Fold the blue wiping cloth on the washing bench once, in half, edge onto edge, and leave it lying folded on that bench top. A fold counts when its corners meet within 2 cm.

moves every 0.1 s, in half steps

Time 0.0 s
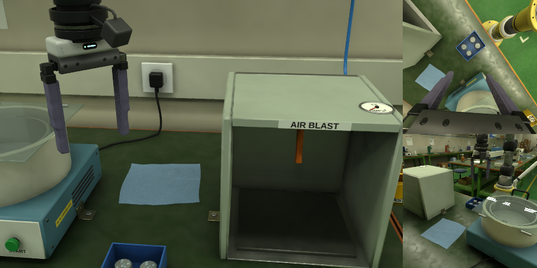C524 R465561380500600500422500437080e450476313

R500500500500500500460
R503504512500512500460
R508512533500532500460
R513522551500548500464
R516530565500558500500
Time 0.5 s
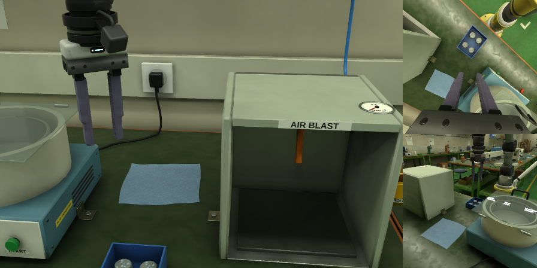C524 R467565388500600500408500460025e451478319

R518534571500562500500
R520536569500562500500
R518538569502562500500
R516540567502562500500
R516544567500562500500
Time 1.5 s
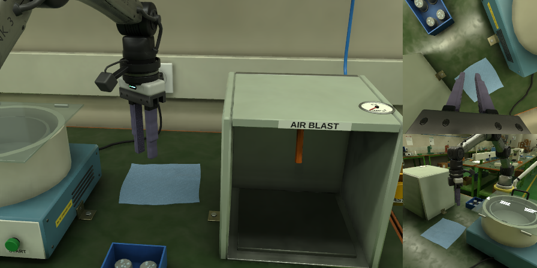C524 R477588422500600500424500565024e460502355

R511564549500562500500
R510568543502562500500
R510570539502562500500
R510572533502564500500
R507566524502560500500
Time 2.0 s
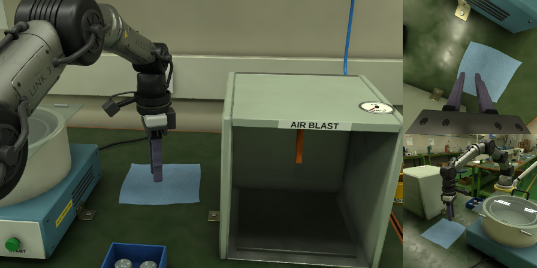C524 R480609434500600500480500598024e463520367

R503550514500552500500
R502530508500534500500
R500512504500514498500
hold
R500500500
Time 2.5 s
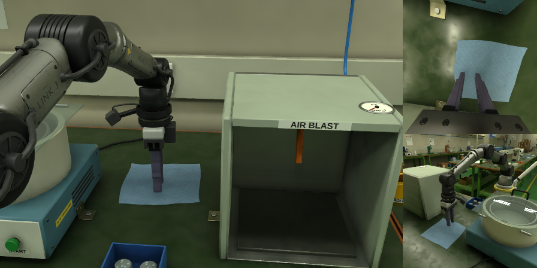C524 R480614436500600500500500600024e464525369

hold
R502506498
R504516496
R504522496
R500522496
R499516488500504500500
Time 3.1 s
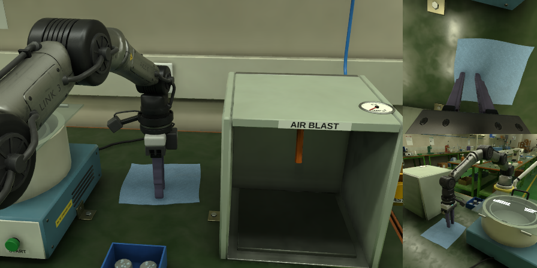C524 R481618435500600500500500600024e464527370

R497508476500508500500
R497506456500512502500
R495506440500516502500
R496506430498518500500
R496506428498520500500
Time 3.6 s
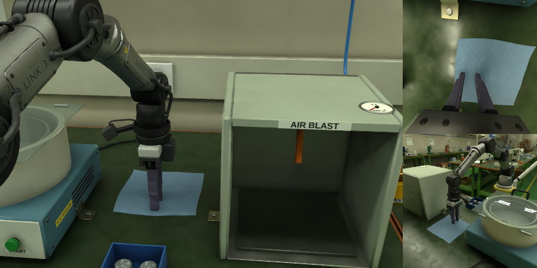C524 R480618423500600500512500599024e464517363

R496506436500518500500
R497506450500514500500
R498498468498508500500
R499486488
R501472514
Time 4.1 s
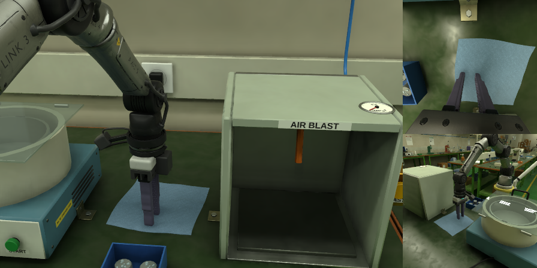C524 R479617412500600500522500597024e463509357

R506462538
R508468563498500502500
R509478583
R511490593498500500500
R513500595
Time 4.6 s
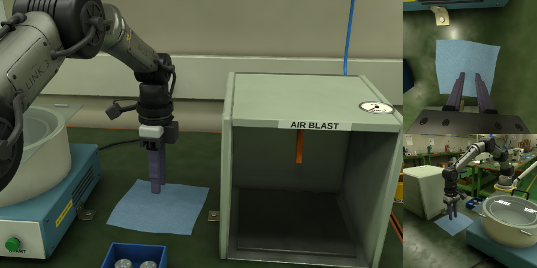C524 R481610431500600499523502597024e465520366

R511510583
R508514565500500500500
R506512538
hold
hold
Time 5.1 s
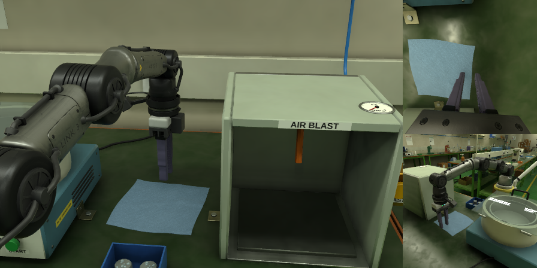C524 R483613444500600498522502597024e466542376

hold
R500502502
R498514502
R498528500
R500532500
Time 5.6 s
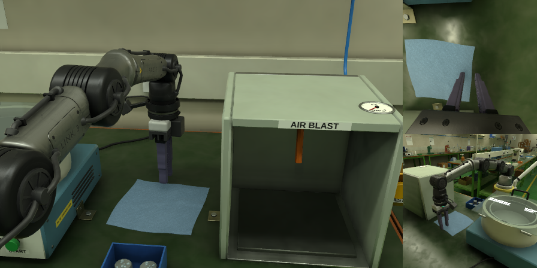C524 R483616445500600498522502597024e466542376

R500526500500500500494
R500514498
R498504494500500500489
R498504492
R498504492500500500494
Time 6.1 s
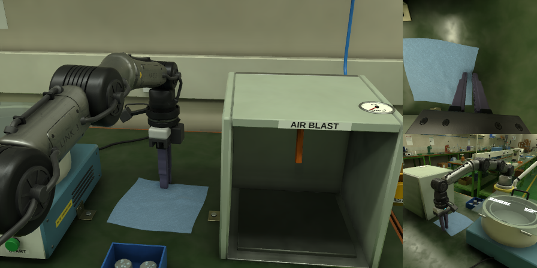C524 R483618444500600498522502597012e466542376

R498504492
R499506490498500500495
R498506492
R498506492
hold
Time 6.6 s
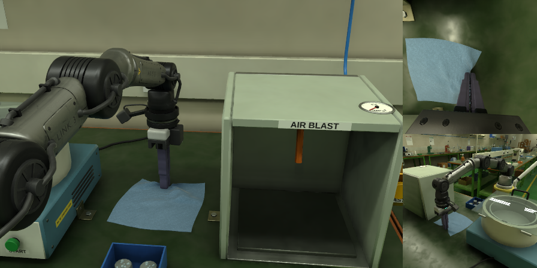C524 R483618442500600498522502597002e466539375

R498506496
R498506496
hold
R500504498500500502500
R500502504502500500500
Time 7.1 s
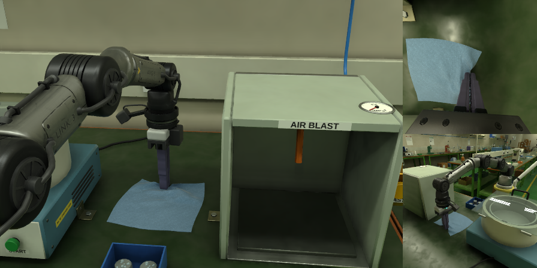C524 R483618442500600498522502597002e466538374

R501498510506500498500
R501494510516500497500
R502492502526500494500
R500488496535500492500
R498488494539500492500
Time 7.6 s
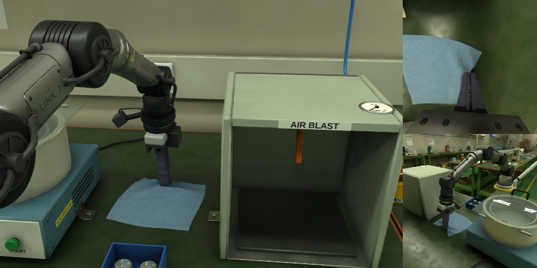C524 R483617443504599517522483596002e464525368

R498488492539500490500
R497490490535500492500
R496492494522500495500
R500496498
hold
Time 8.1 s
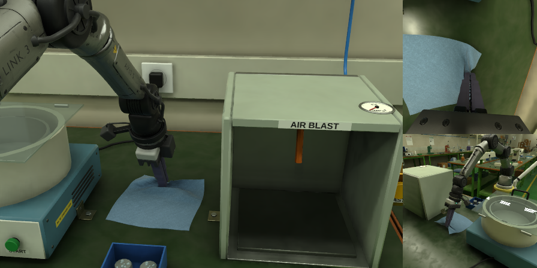C524 R482615441510591540520459589002e462513360

hold
hold
hold
R500500492516500495500
R501498484533500492500
R499498478539500490500
